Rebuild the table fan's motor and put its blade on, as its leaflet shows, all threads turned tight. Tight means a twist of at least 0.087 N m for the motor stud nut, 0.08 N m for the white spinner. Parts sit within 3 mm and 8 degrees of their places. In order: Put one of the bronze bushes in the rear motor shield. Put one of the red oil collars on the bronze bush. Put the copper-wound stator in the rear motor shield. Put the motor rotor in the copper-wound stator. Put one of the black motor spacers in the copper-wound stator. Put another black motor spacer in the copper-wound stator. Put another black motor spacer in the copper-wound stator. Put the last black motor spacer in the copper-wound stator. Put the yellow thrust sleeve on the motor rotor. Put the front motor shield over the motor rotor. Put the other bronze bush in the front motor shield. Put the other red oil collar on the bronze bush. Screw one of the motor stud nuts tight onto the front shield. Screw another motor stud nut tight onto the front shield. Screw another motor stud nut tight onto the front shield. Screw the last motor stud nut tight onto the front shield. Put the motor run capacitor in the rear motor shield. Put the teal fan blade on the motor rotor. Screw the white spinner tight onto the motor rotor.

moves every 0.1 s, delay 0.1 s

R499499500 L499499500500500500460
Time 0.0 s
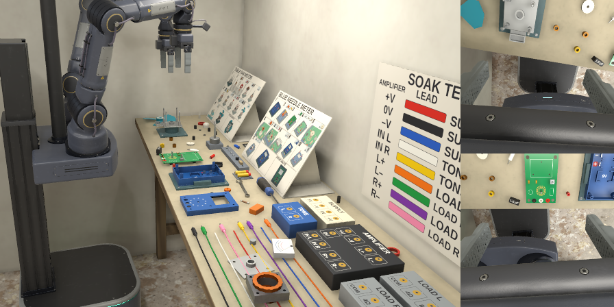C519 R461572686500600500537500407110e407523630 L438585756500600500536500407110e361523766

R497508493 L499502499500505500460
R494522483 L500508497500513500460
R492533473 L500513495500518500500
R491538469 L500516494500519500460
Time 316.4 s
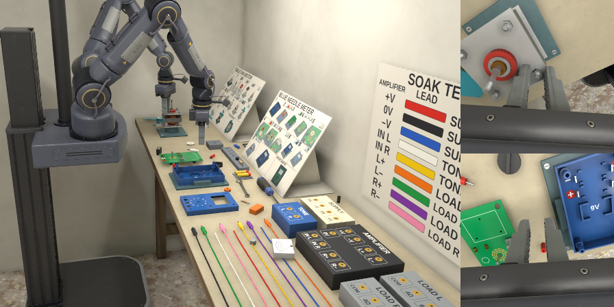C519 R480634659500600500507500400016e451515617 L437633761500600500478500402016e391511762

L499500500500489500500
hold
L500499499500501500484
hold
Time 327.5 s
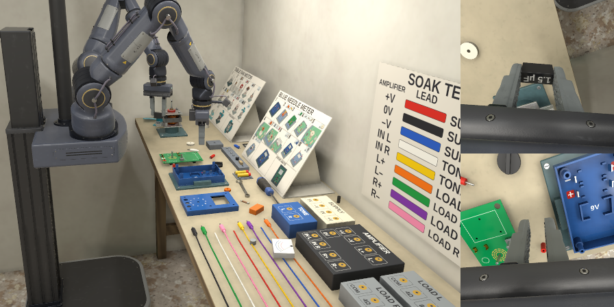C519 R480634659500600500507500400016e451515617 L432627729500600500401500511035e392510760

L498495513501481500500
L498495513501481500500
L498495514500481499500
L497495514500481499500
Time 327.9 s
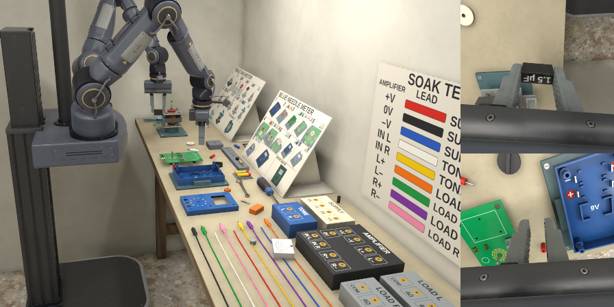C519 R480634659500600500507500400016e451515617 L431625735500600500402500482035e387508759

L497495513500481500500
L498495513500481500500
L498496513500481500500
L497496513500481500500
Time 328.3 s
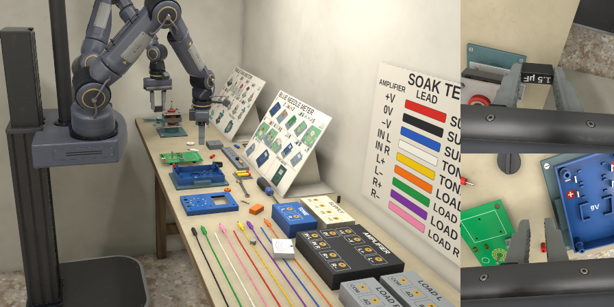C519 R480634659500600500507500400016e451515617 L430623741500600500411500455035e382506758

L497495514500481500500
L498495514501481500500
L498495514501481500500
L497495513500481500500
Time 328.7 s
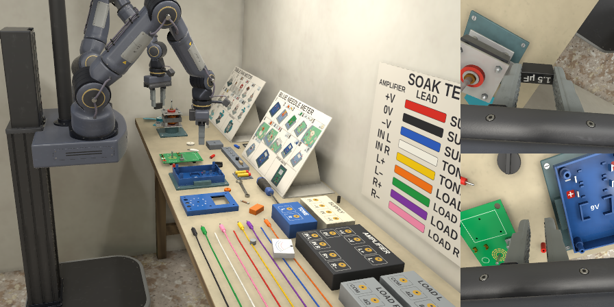C519 R480634659500600500507500400016e451515617 L430622748500600500428500431035e379505757

L497495513500481500500
L498495513500481500500
L498495513500481500500
L498496514500481500500
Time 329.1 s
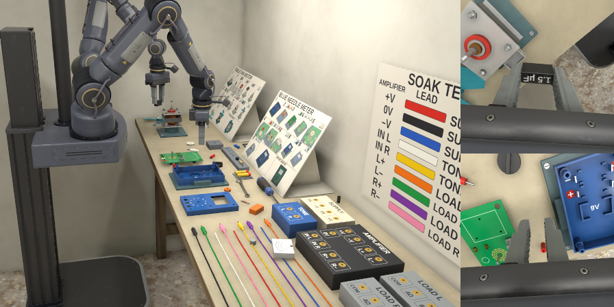C519 R480634659500600500507500400016e451515617 L429620753500600500450500413035e376504756

L498496514500481500500
L497497514500480500500
L497499512500481500500
L498501512501481500500
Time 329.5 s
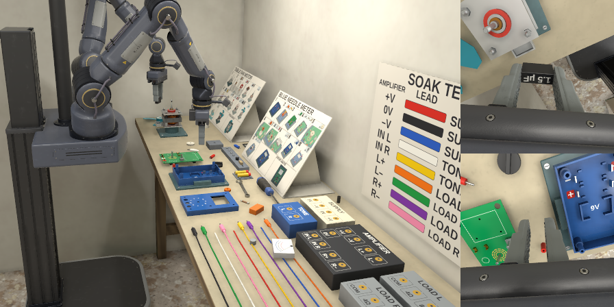C519 R480634659500600500507500400016e451515617 L428619760500600500478500402035e374503756

L498503510501481500500
L498504508500481500500
L499505506500481500500
L499508505500482500500
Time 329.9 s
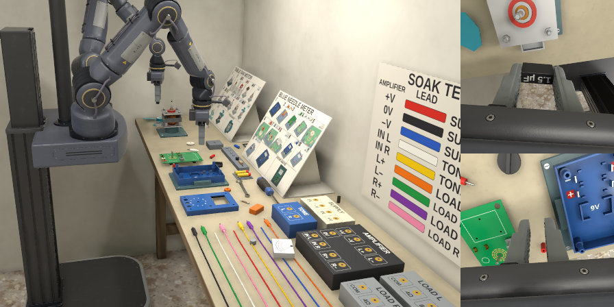C519 R480634659500600500507500400016e451515617 L427620764500600500507500400035e375503756

L499514504500485499500e508507509
L498520504500489499500
L498528502500494500500
L499533500
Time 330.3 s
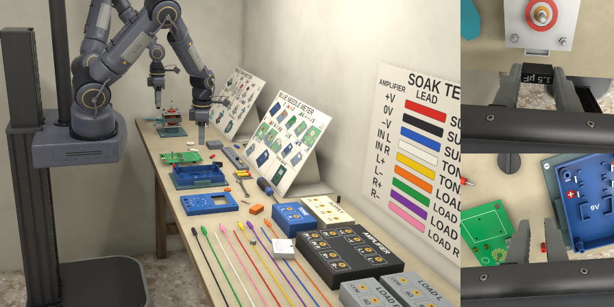C519 R480634659500600500507500400016e451516617 L427628766500600500527500404035e379506760

L500531499
L499524499
L499514500
hold
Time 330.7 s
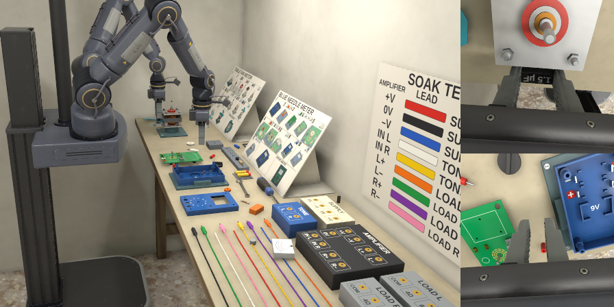C519 R480634659500600500507500400016e451515617 L427641766500600500528500404035e389512765

L499500499
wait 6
L500499499
hold
hold
hold
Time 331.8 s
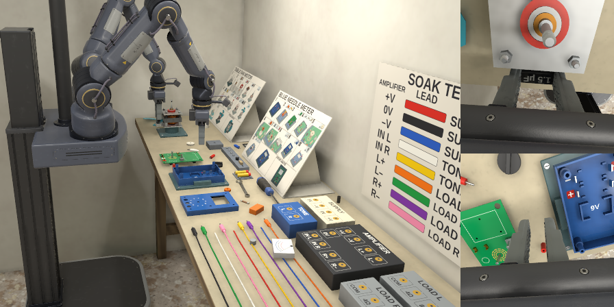C519 R480634659500600500507500400016e451515617 L427641766500600500528500404035e390513765

L499500499
L499501499501499499500
L499503500504499497500
L499503500507500495500
L500503500505500496500
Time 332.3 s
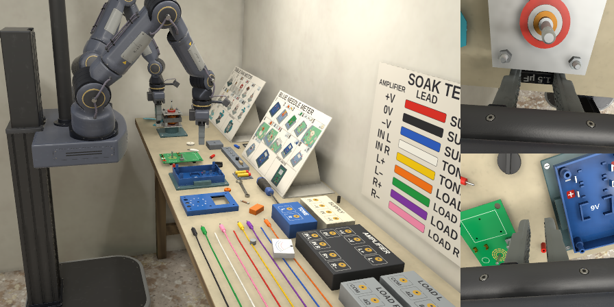C519 R480634659500600500507500400016e451515617 L427642766503600504529503404035e392513764

L500502499502500498500
L498502499
L498501498
L497501497
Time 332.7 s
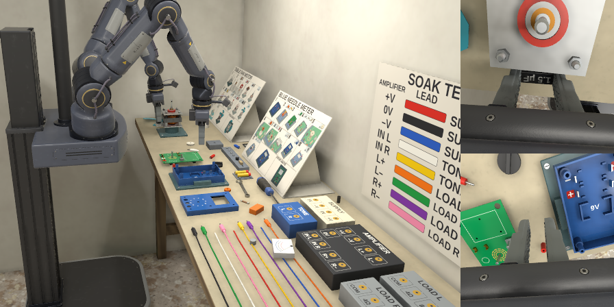C519 R480634659500600500507500400016e451515617 L427643766506600507529505404035e395512761

L497502498499500501500
L498503499497500503500
L499504500496500504500
L499504500497500503500
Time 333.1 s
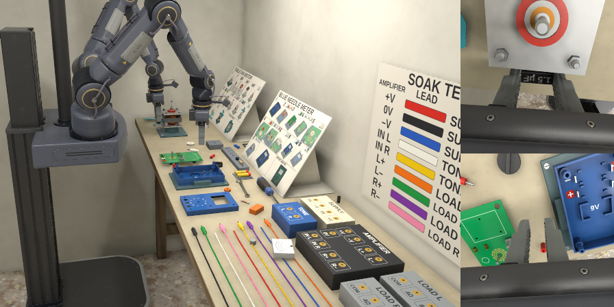C519 R480634659500600500507500400016e451515617 L427643766504600504528503404035e394512763

hold
hold
L499499500499500502500
L499495500498500503500
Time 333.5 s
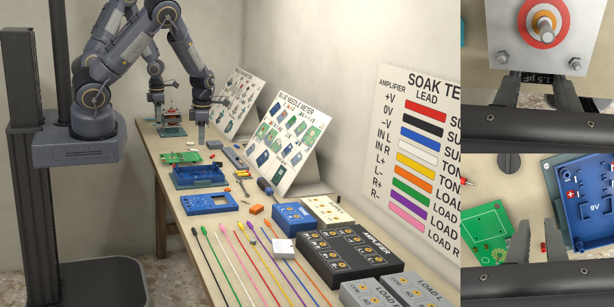C519 R480634659500600500507500400016e451516617 L427643766502600502528501404035e393513765

L500494500
L499496499
L499498499
hold
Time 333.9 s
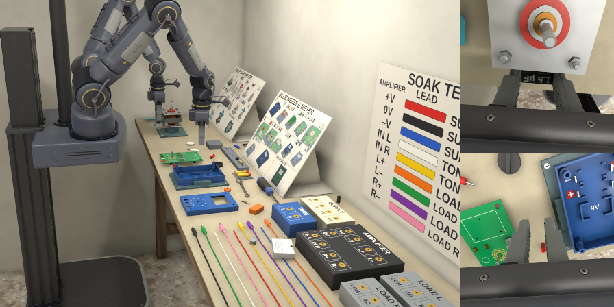C519 R480634659500600500507500400016e451515617 L427642766500600500528500404035e391513765

hold
L499501500504500499500
L499502500507500498500
L500503500506500498500
L500503499
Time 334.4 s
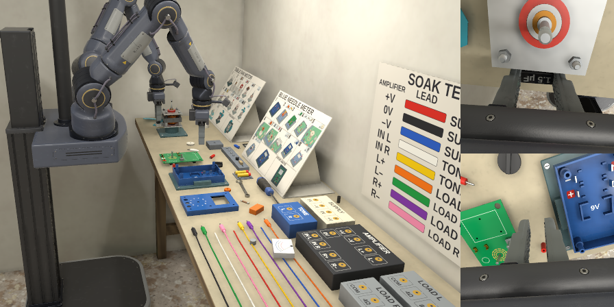C519 R480634659500600500507500400016e451515617 L427642766501600505528505404035e394512763

L499502499
L498501498
L498502497
L498502497499500501500
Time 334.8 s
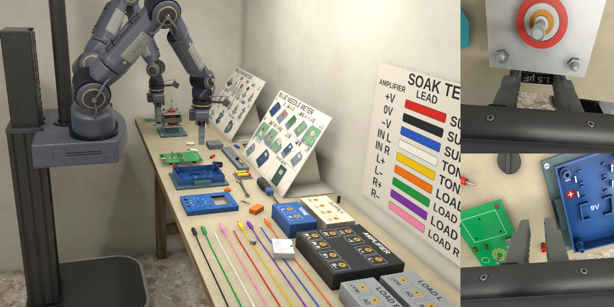C519 R480634659500600500507500400016e451515617 L427643766502600508529507404035e395512761

L498504498496500502500
L499504500494500503500
hold
L499504499
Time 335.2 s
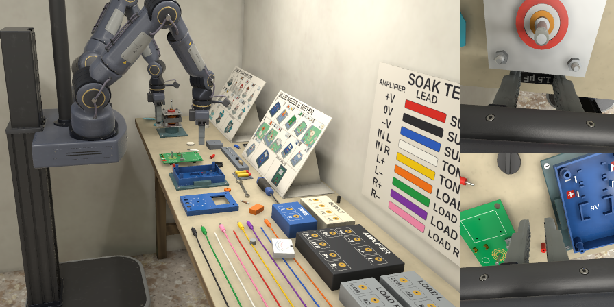C519 R480634659500600500507500400016e451515617 L427643766501600503528503404035e393514765

hold
hold
L499500500499500501500
L499496500497500502500
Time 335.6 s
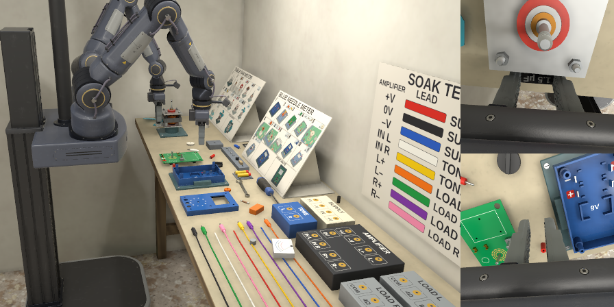C519 R480634659500600500507500400016e451516617 L427643766500600502529502404035e393514765

L499494500
L499495499
hold
hold
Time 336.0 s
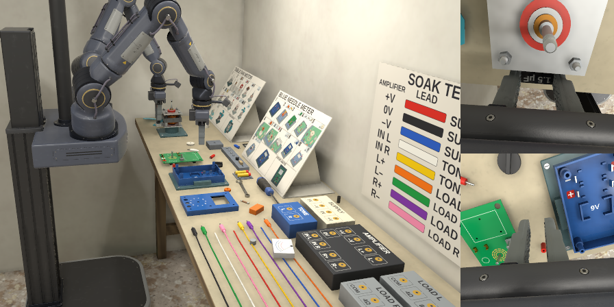C519 R480634659500600500507500400016e451515617 L427642766498600500529500404035e391514766

hold
L499501501503500496500
L500503501506501493500
L500503499504501494500
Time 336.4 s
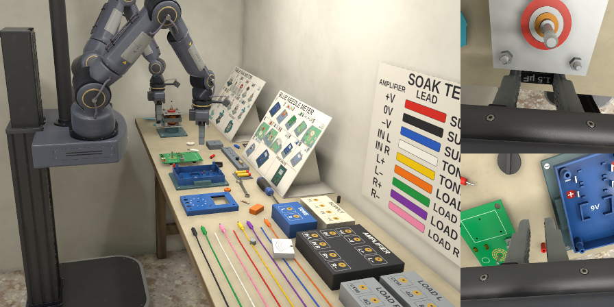C519 R480634659500600500507500400016e451515617 L427642766502600503528502404035e391513765

L499503498
L498502499
L498501499
L497501498500500501500
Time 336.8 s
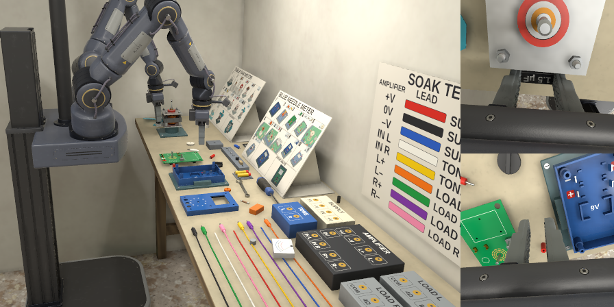C519 R480634659500600500507500400016e451515617 L427643766506600505528503404035e393512763

hold
L498503499498500504500
L498504499497500505500
L499502500497500503500
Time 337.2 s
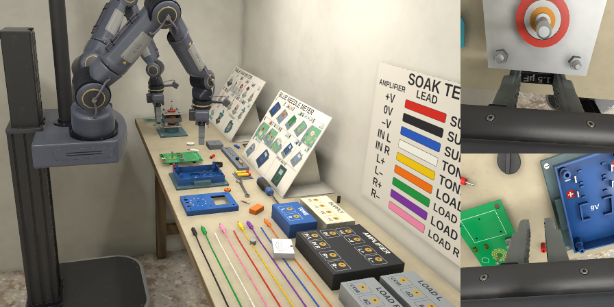C519 R480634659500600500507500400016e451515617 L427644766502600503528502404035e393513764

hold
hold
L499499499
hold
L500501499499500502500
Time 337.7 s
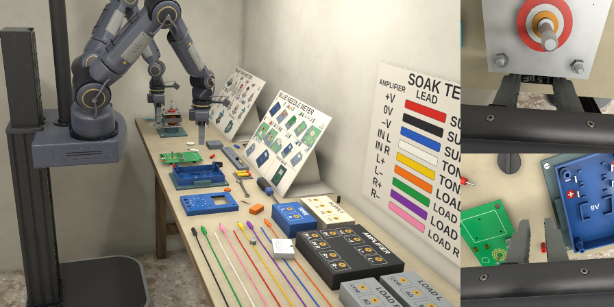C519 R480634659500600500507500400016e451515617 L427644766501600501528501404035e393515766

L500502500
L500503500499500501500
L500502500500500501510
L500501499500500500508
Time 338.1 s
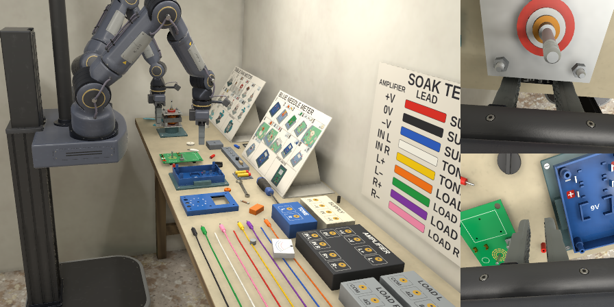C519 R480634659500600500507500400016e451515617 L427645766499600500528500404035e394516767

hold
hold
L499499500
hold
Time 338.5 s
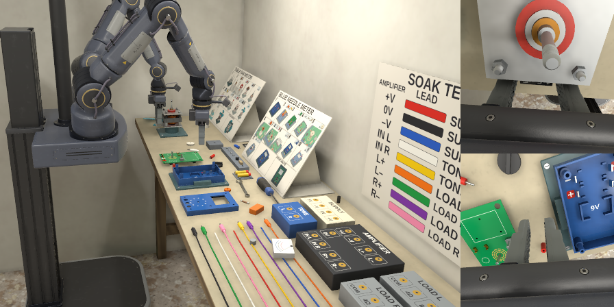C519 R480634659500600500507500400016e451515617 L427646766498600500528500404043e395516767

hold
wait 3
L499482499
L499463499
L499452499
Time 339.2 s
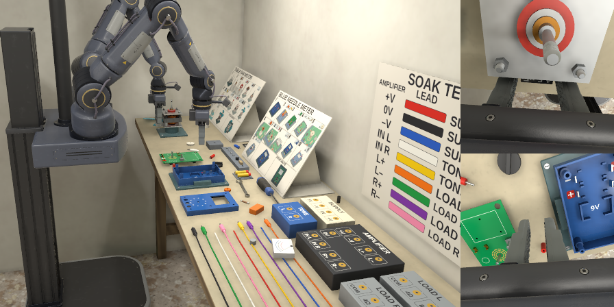C519 R480634659500600500507500400016e451515617 L427643766499600500528500404043e392514766

L499449500
L499447502500499501500
L499451507500497500508
L499472523500493500500
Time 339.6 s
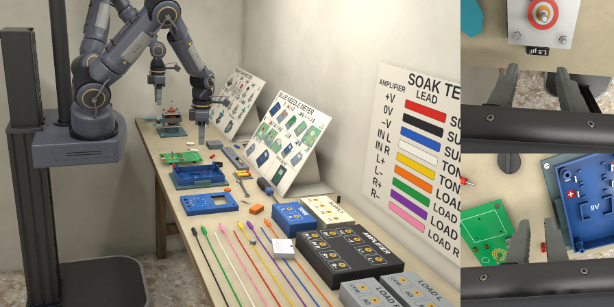C519 R480634659500600500507500400016e451515617 L427621766498600500529500404043e376504757

L498497540500489500500
L497515549500488500500
L497523549500488500500
L497525547500488499500e516519526
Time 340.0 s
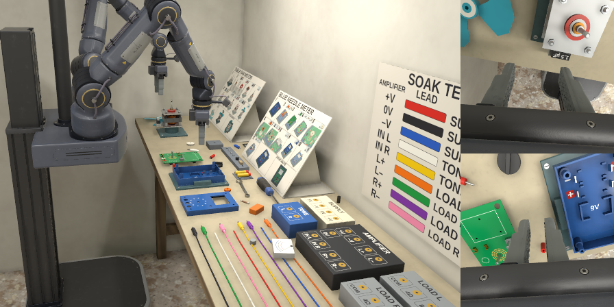C519 R480634659500600500507500400016e451516617 L426617781499600500541500409051e374505759

L497526547501488499500e514521527
L497526545501489499500
L498527544501489500500
L498529535501489500500
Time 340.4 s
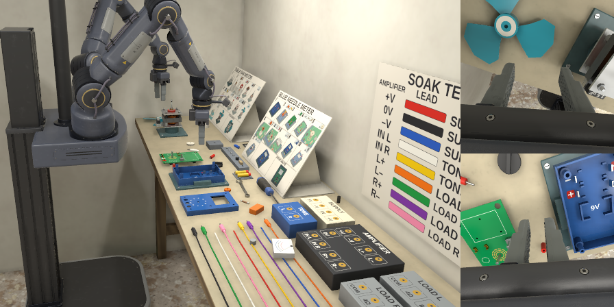C519 R480634659500600500507500400016e451515617 L425629802500600499557500418051e380514770

L498531526501490499500
L499527514501495499500
L499523506
L499513500
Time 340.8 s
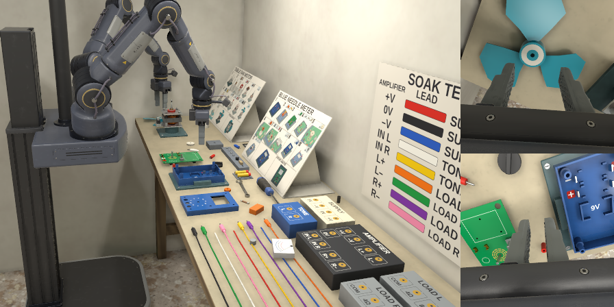C519 R480634659500600500507500400016e451515617 L424641814500600500567500426051e386524779

L499504499
hold
hold
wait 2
L497510500
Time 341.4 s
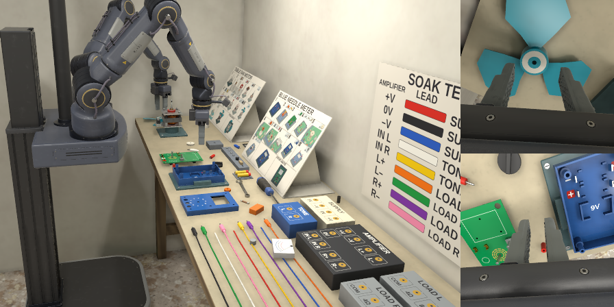C519 R480634659500600500507500400016e451515617 L424645815500600500567500426051e387526780

L495520500500499500500
L496523500
L498519500
L499510500
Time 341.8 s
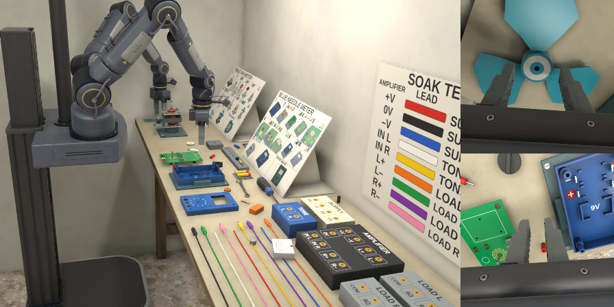C519 R480634659500600500507500400016e451515617 L423652815500600500568500426051e389530783

hold
hold
L500499498500500500460
L500499499500500500460
L500499499500500500460
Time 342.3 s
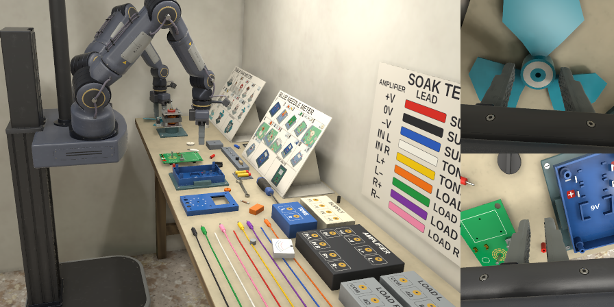C519 R480634659500600500507500400016e451515617 L423655815500600500568500426051e390532784

L499499499500500500460
L499499499500500500490
L499499499500500500490
L499499499500500500490
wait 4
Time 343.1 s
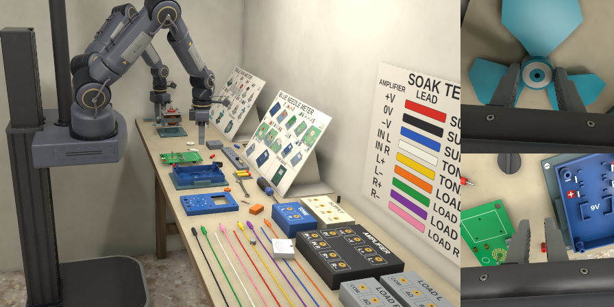C519 R480634659500600500507500400016e451515617 L423655815500600500568500426039e390532784

hold
L500480499
L500461499
L500449499
L499445498
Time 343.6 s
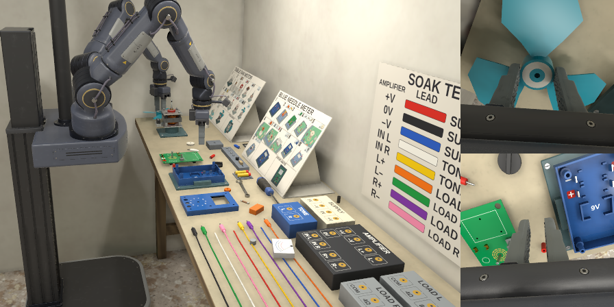C519 R480634659500600500507500400016e451515617 L423644815500600500568500426039e387527781

L499444498
L500444496500501500500
L505449486500505500500
L510457474500509500500
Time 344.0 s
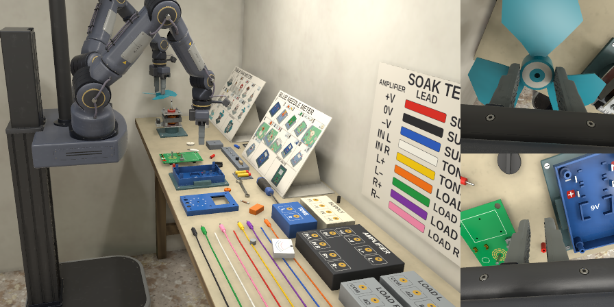C519 R480634659500600500507500400016e451515617 L423621814500600500567500426039e380515771

L515470460500511500500
L518483452500511500500
L519489449500511500500
L519490449500511500500
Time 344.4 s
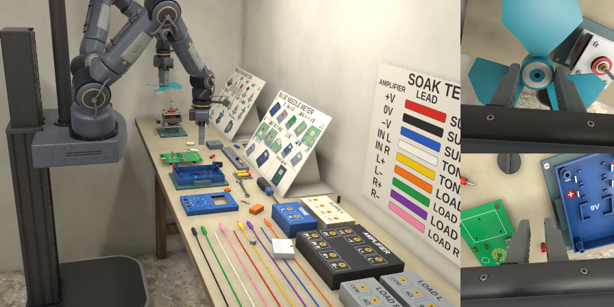C519 R480634659500600500507500400016e451515617 L431609796500600501554500416039e376507762

L518491449500511500500e499496493
L517492452500511500500
L514493463499510500500
L510493473499510500500
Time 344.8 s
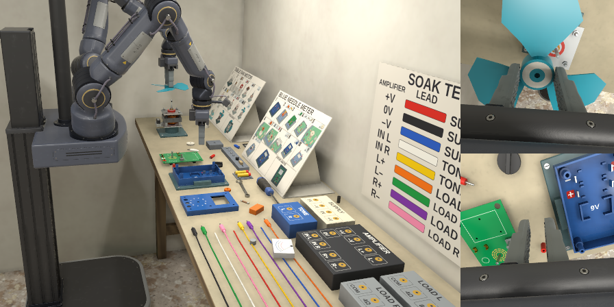C519 R480634659500600500507500400016e451516617 L439606775500600501539501408039e375504758

L505497485
L501500495500502500500
hold
hold
